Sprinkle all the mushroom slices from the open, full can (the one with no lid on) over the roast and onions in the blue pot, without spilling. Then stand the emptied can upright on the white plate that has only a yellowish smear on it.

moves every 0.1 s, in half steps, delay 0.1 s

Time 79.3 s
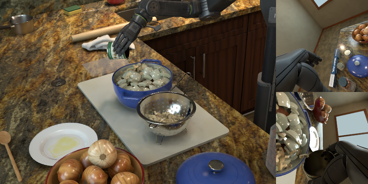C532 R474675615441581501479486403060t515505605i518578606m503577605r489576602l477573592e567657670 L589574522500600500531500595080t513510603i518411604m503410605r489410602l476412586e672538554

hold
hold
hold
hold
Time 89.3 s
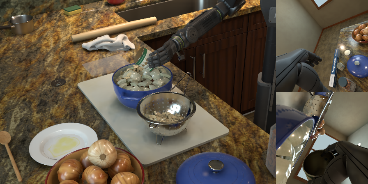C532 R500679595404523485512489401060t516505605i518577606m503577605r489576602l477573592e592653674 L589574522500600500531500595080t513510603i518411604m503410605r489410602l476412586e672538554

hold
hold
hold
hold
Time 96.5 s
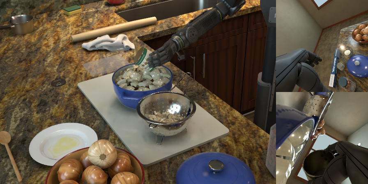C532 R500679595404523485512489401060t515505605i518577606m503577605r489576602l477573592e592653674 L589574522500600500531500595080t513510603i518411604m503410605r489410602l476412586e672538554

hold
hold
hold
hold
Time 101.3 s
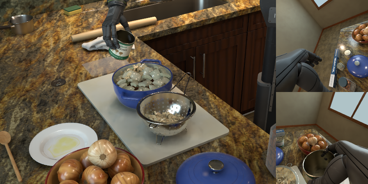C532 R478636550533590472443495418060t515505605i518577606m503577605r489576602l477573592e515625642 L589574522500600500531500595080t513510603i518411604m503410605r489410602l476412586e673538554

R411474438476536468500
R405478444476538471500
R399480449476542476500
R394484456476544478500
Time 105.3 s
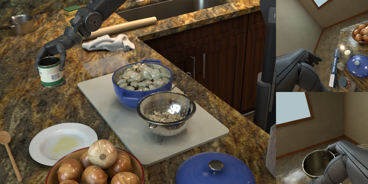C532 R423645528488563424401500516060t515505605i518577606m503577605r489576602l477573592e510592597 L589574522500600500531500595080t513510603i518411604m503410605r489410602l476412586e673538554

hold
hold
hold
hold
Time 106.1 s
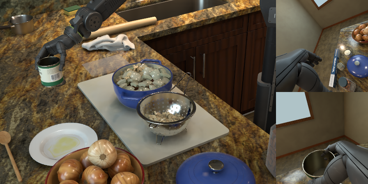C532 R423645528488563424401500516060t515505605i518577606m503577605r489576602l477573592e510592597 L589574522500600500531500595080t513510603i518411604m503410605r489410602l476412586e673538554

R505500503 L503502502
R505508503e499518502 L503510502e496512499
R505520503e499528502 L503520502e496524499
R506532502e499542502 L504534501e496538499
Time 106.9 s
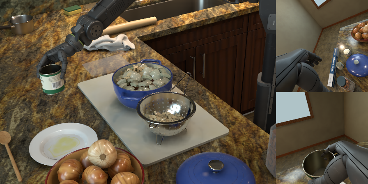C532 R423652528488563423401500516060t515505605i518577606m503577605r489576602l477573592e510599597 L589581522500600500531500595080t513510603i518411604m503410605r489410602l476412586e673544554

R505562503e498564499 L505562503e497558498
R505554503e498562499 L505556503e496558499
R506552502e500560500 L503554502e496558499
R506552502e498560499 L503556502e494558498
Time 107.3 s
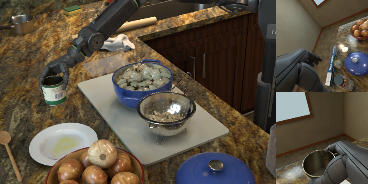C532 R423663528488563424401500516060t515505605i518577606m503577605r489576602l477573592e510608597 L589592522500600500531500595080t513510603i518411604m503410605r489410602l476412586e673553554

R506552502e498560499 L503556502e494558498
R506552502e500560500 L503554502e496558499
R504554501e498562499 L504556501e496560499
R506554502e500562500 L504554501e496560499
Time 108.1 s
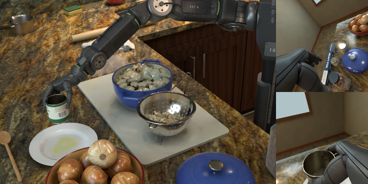C532 R423681528488563423401500516060t515505605i518577606m503577605r489576602l477573592e510626597 L589609522500600500531500595080t513510603i518411604m503410605r489410602l476412586e673571554

R504556501e500562497 L503558502e497560498
R506554502e498562499 L503556502e497560498
R506556502e500562500 L503558502e496560499
R505554503e500562500 L503556502e496560499
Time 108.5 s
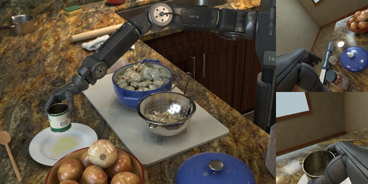C532 R423690528488563424401500516060t515505605i518577606m503577605r489576602l477573592e510635597 L589618522500600500531500595080t513510603i518411604m503410605r489410602l476412586e673580554

R505556503e498564499 L503558502e496560499
R503554502e500562500 L503556502e496560499
R504554501e500562500 L504556501e496560499
R504548501e500558500 L504550501e496560499
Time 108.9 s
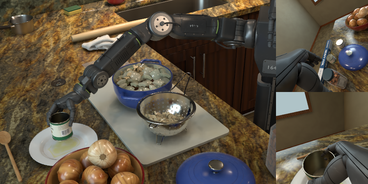C532 R423699528488563424401500516060t515505605i518577606m503577605r489576602l477573592e510644597 L589627522500600500531500595080t513510603i518411604m503410605r489410602l476412586e673589554

R506540502e502552501 L504542501e494558501
R506528502e502540501 L503530502e494544501
R505516503 L503518502
hold
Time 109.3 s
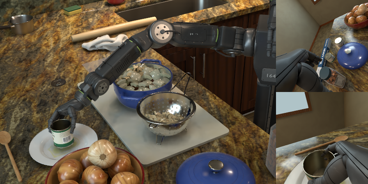C532 R423705528488563424401500516060t515505605i518577606m503577605r489576602l477573592e510652597 L589634522500600500531500595080t513510603i518411604m503410605r489410602l476412586e673597554

Rt500534494i500485500m500488498r500496500
hold
hold
hold
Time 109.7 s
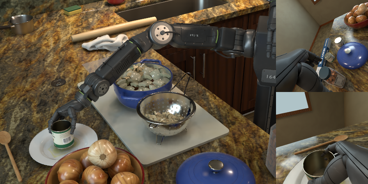C532 R423706528488563423401500516060t515505605i518577606m503577605r489576602l477573592e510653598 L589634522500600500531500595080t513510603i518411604m503410605r489410602l476412586e672599554

hold
hold
hold
hold
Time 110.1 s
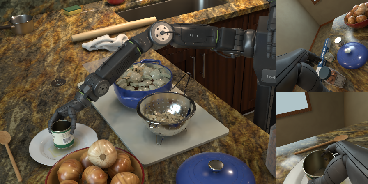C532 R423706528488563424401500516060t515505605i518577606m503577605r489576602l477573592e510653598 L589635522500600500531500595080t513510603i518411604m503410605r489410602l476412586e672599554

hold
hold
hold
hold
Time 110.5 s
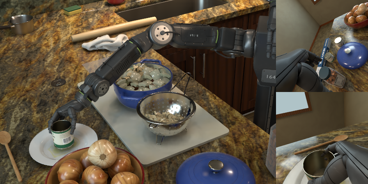C532 R423706528488563424401500516060t515505605i518577606m503577605r489576602l477573592e510653598 L589635522500600500531500595080t513510603i518411604m503410605r489410602l476412586e672599554

hold
hold
hold
hold
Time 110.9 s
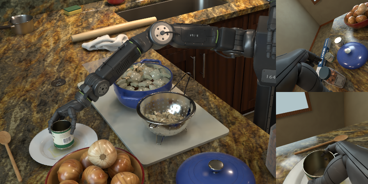C532 R423706528488563424401500516060t515505605i518577606m503577605r489576602l477573592e510653598 L589635522500600500531500595080t513510603i518411604m503410605r489410602l476412586e672599554

hold
hold
hold
hold
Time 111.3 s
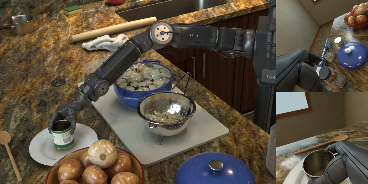C532 R423706528488563424401500516060t515505605i518577606m503577605r489576602l477573592e510653598 L589635522500600500531500595080t513510603i518411604m503410605r489410602l476412586e672599554

hold
hold
hold
hold
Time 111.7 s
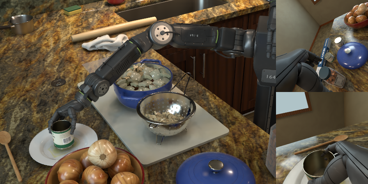C532 R423706528488563424401500516060t515505605i518577606m503577605r489576602l477573592e510653598 L589635522500600500531500595080t513510603i518411604m503410605r489410602l476412586e672599554

hold
hold
R504498501
R504502501502500501500
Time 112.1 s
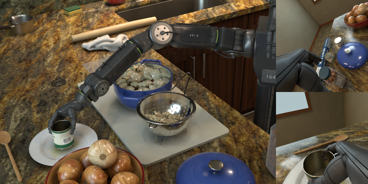C532 R423706528488563424401500516060t515505605i518577606m503577605r489576602l477573592e510653598 L589635522500600500531500595080t513510603i518411604m503410605r489410602l476412586e672599554

R504506501506500502500
R504510501508500503500
R504512501508500503500
R504512501508500503500
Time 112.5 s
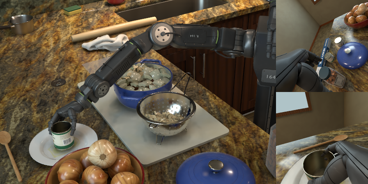C532 R423707528487565425401499516060t515505605i518577606m503577605r489576602l477573592e510653596 L589635522500600500531500595080t513510603i518411604m503410605r489410602l476412586e672599554

R504512501
R505512503
R505512503
R505512503
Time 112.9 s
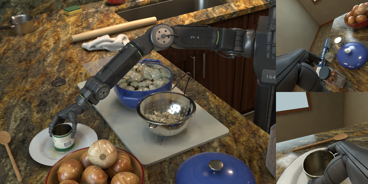C532 R423710528487567427401498516060t515505605i518577606m503577605r489576602l477573592e511654595 L589635522500600500531500595080t513510603i518411604m503410605r489410602l476412586e672599554

R503514502
R503496502
hold
hold
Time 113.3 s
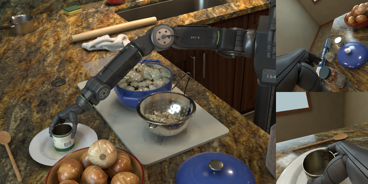C532 R423710528486567427401497516060t517505605i519578605m503577605r489576602l477573592e510654594 L589634522500600500531500595080t513510603i518411604m503410605r489410602l476412586e672599554

hold
hold
hold
hold
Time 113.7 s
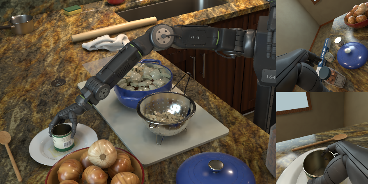C532 R423710528486567427401498516060t516505605i518578605m503577605r489576602l477573592e511654594 L589635522500600500531500595080t513510603i518411604m503410605r489410602l476412586e672599554

hold
hold
Rt499519499i500491501m500493500r501497500
Rt500502500i500499500m500499500r500499500
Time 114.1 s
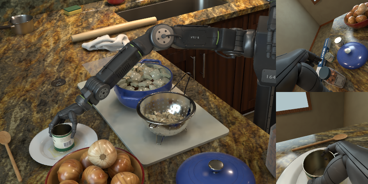C532 R423710528487567427401498516060t516505605i518578605m503577605r489576602l477573592e511654594 L589635522500600500531500595080t513510603i518411604m503410605r489410602l476412586e672599554

Rt500499500i500501500m500501500r500501500l500501500
Rt500499500i500502500m500502500r500502500
Rt500499500i500502500m500502500r500503500l500502499
Rt500499500i500503500m500503500r500503500l500503499
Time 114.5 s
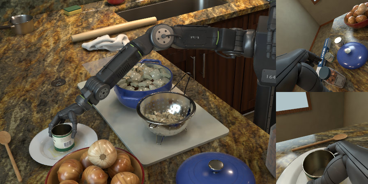C532 R423710528487567427401498516065t516502605i518580605m503579605r489577602l476574592e511654594 L589635522500600500531500595080t513510603i518411604m503410605r489410602l476412586e672599554

Rt499491499i500505500m500507500r500507500l500509496
Rt498487498i500506499m500510500r501509500l500512495
Rt498489499i500506499r501506500l500510495
Rt498495499r500505500
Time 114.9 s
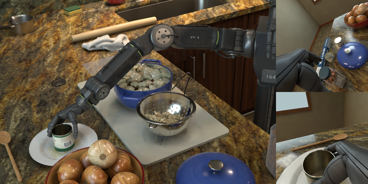C532 R423710528487567427401498516081t515492603i518586605m503588605r489586602l476585588e511654594 L589635522500600500531500595080t513510603i518411604m503410605r489410602l476412586e672599554

Ri499502500r500504500
hold
hold
hold
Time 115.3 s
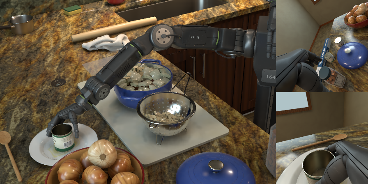C532 R423710528487567427401498516081t513489603i518589604m503590605r489591602l477586587e511654594 L589635522500600500531500595080t513510603i518411604m503410605r489410602l476412586e672599554

hold
hold
R505492506
R507482515
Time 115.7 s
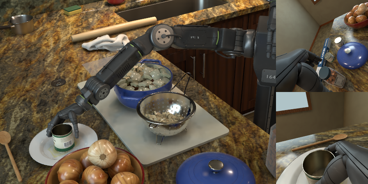C532 R423710528487567427401498516081t513489603i517589604m503590605r489591602l477586587e511654594 L589635522500600500531500595080t513510603i518411604m503410605r489410602l476412586e672599554

R509462528
R513434544
R514406556
R516386560
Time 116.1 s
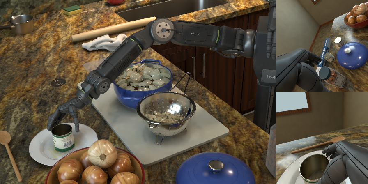C532 R424704532486567427401498516081t513489603i517589604m503590605r489591602l477586587e511649597 L589635522500600500531500595080t513510603i518411604m503410605r489410602l476412586e672599554

R516380557
R513382551
R511398540
R507420529
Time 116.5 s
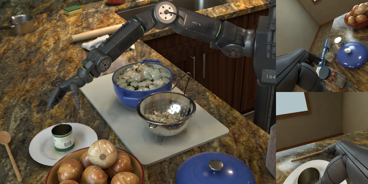C532 R426686541486567427401498516081t513489603i517589604m503590605r489591602l477586587e514638608 L589635522500600500531500595080t513510603i518411604m503410605r489410602l476412586e672599554

R506446519
hold
hold
hold
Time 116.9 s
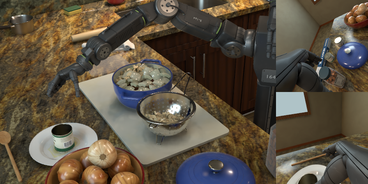C532 R426678543486567427401498516081t513489603i517589604m503590605r489591602l477587586e516634613 L589635522500600500531500595080t513510603i518411604m503410605r489410602l476412586e672599554

hold
hold
hold
hold
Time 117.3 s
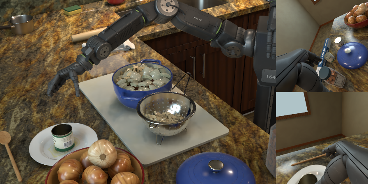C532 R426678544487567427401498516081t513489603i517589604m503590605r489591602l477587586e516634613 L589635522500600500531500595080t513510603i518411604m503410605r489410602l476412586e672599554

R502496501
hold
R502498501
hold
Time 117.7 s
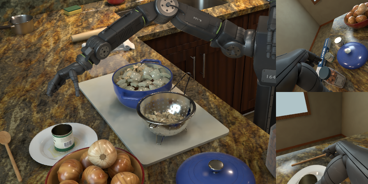C532 R426678543487567427401498516081t513489603i517589604m503590605r489591602l477587586e516634613 L589635522500600500531500595080t513510603i518411604m503410605r489410602l476412586e672599554

hold
hold
hold
hold
